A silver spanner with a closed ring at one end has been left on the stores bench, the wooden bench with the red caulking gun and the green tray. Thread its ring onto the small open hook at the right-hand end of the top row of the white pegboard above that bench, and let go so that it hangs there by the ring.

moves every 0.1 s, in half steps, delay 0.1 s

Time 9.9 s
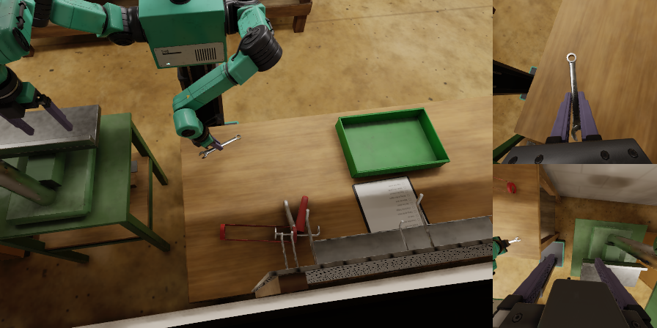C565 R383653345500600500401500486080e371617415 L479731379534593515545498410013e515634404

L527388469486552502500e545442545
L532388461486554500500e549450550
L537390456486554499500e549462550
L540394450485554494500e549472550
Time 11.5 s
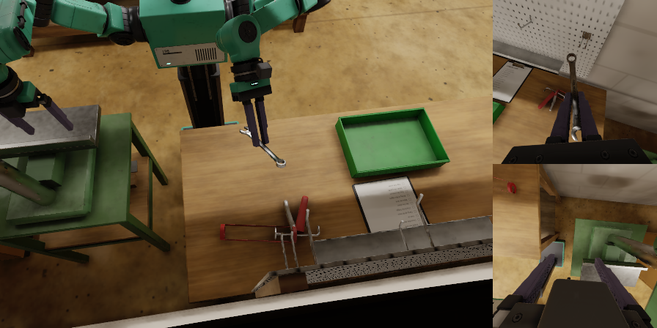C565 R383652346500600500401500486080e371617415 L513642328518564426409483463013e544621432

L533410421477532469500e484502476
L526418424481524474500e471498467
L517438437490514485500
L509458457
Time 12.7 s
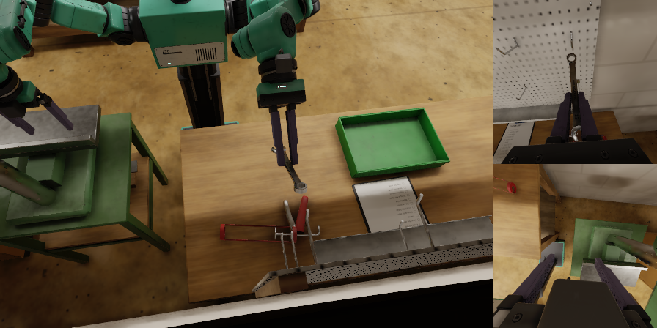C565 R383652345500600500401500486080e371617415 L520620307512549414401500486013e536620424

L502492500
L503484490
L502478480
L503474476
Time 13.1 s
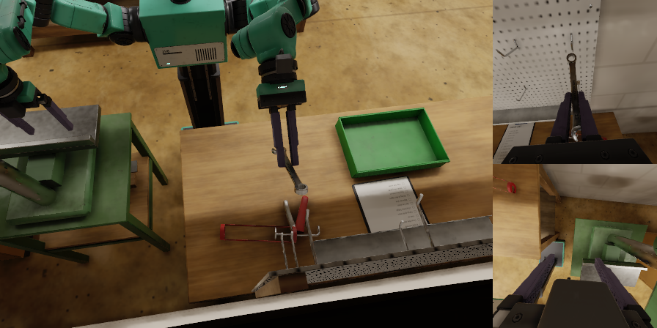C565 R383652346500600500401500486080e371617415 L521618305512549414401500486013e532620421

L503476476
L502482478498500500500
L502492482
L503496488
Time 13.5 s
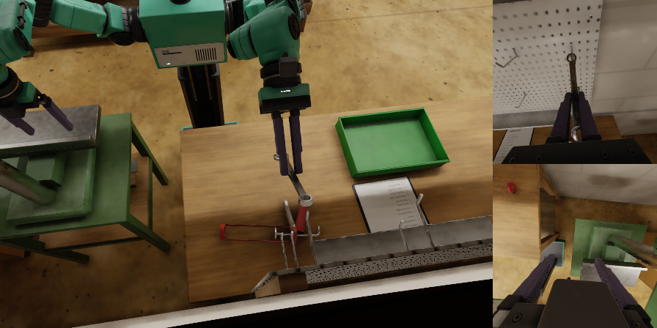C565 R383653345500600500401500486080e371617415 L521614299512549414401500486013e524621415

L503504492
L503510494496500500500
L505516492490500499500
L507520489484500498500
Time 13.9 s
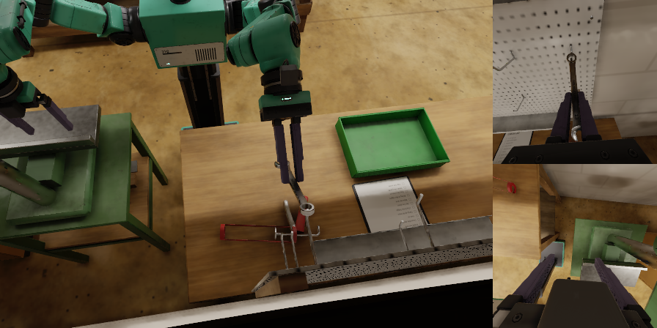C565 R383652345500600500401500486080e371617415 L521616296512547412401500486013e525622415

L507522487478500498500e541510514
L504524484472500497500
L501522486472502497500
L501518486474502497500
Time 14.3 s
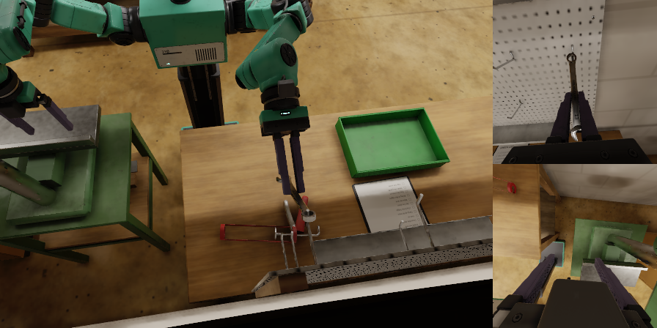C565 R383652345500600500401500486080e371617415 L522621292513531406401500486013e534625418

L502514484474500495500
L502510482474500495500
L502508484476502497500
L504506484476502497500
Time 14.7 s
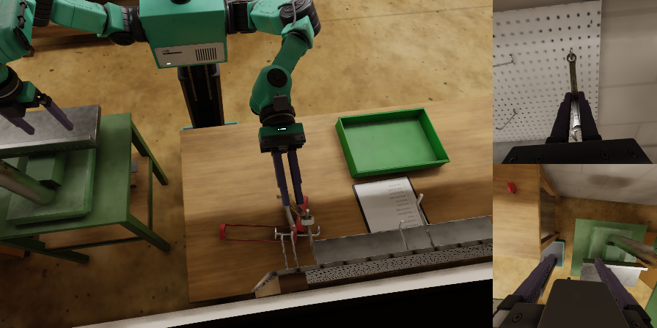C565 R383652345500600500401500486080e371617415 L523625287513511401401500487013e538633416

L504504484476500497500
L504504484476500495500
L504504484476500495500
L502504484478500496500
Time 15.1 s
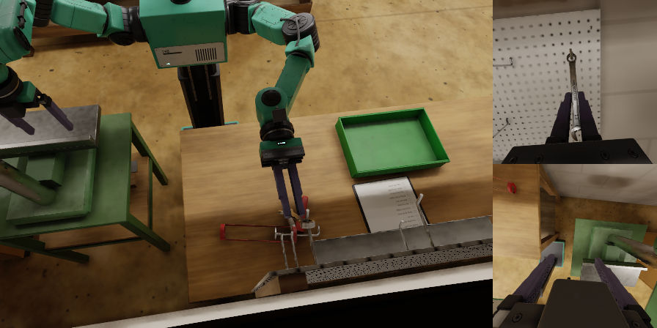C565 R383652345500600500401500486080e371617415 L523626283513496401401500487013e539643411

L501502486478500498500
L501500488478500498500
L503500490480500496500
L501502492484500496500
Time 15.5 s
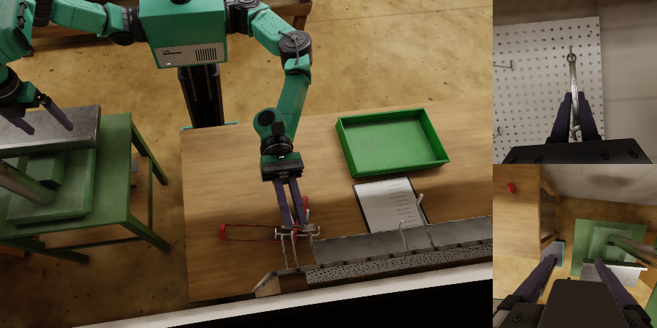C565 R383652345500600500401500486080e371617415 L524627279513480403401499486013e535652407

L501502494484500498500
L501500494484500498500
L500502496488502497500
hold
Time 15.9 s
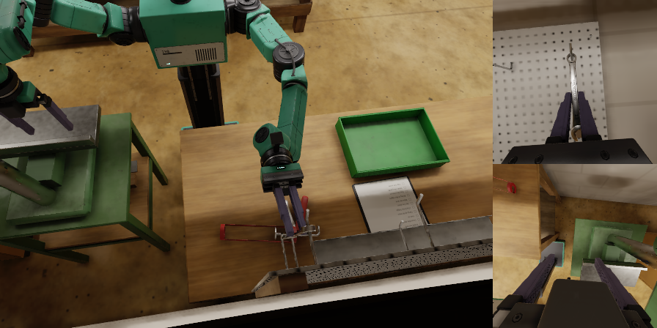C565 R383652345500600500401500486080e371617415 L524628276513469406401499486013e531656404

L500498504500500500500
hold
hold
L499498506500500500537
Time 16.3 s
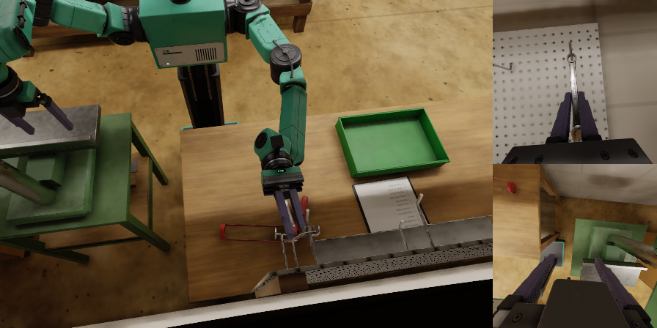C565 R383652346500600500401500486080e371617415 L524628276513468406401499487013e530656404

hold
hold
hold
L499498514
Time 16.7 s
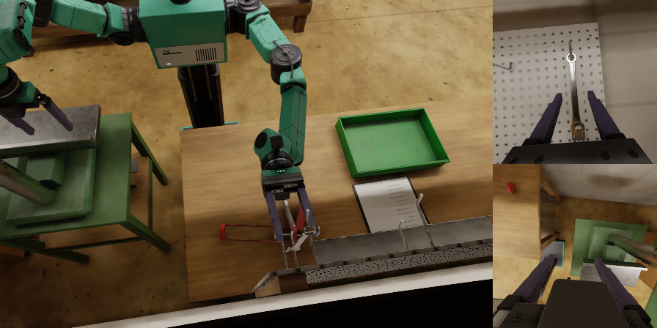C565 R383652345500600500401500486080e371617415 L524629276513468406401499487050e531656404

L497502530
L494506552
L492510574
L491512587
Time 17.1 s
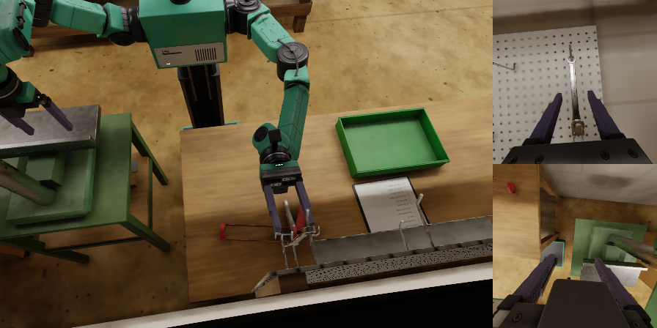C565 R383653345500600500401500486080e371617415 L523630283513468406401499487050e541657410

L488514591
L487512579
L490508557
L494504534e514496518
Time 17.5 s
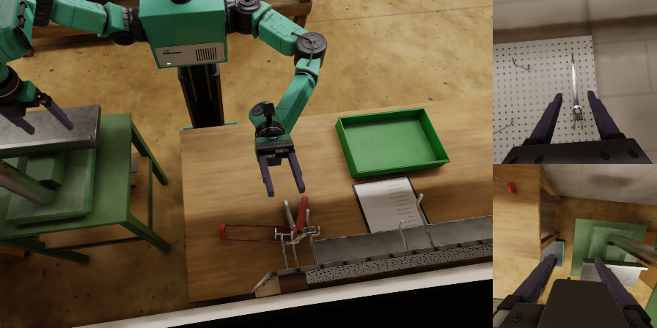C565 R383652346500600500401500486080e371617415 L521633301513468406401499487050e551658420

L497502514
L500498504
hold
hold
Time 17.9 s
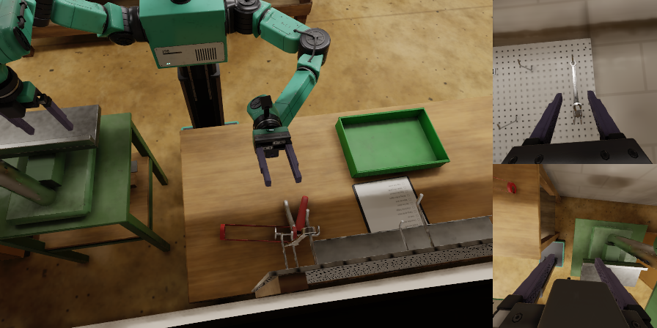C565 R383653345500600500401500486080e371617415 L520633303513468406401499487050e552658421

hold
hold
L500498504
hold
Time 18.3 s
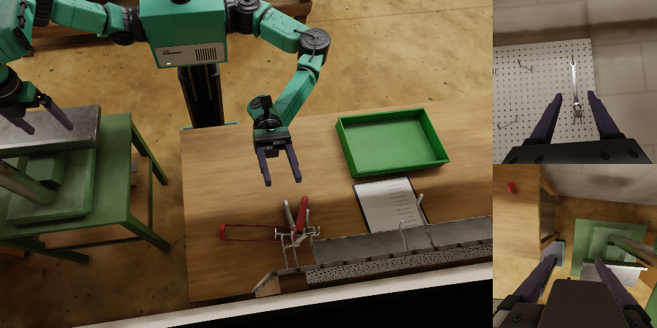C565 R383652346500600500401500486080e371617415 L520633304513468406401499487050e552658421

L500498504
hold
hold
hold
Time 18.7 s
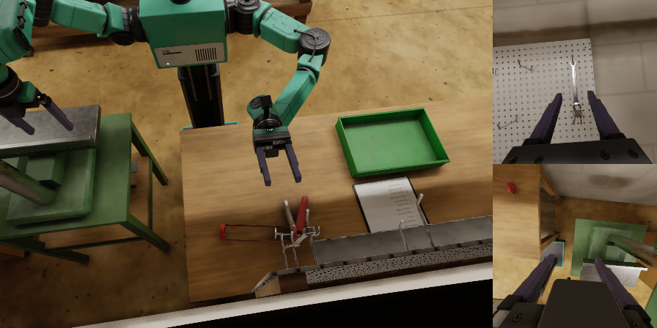C565 R383652345500600500401500486080e371617415 L520633304513468406401499487050e552658421

hold
hold
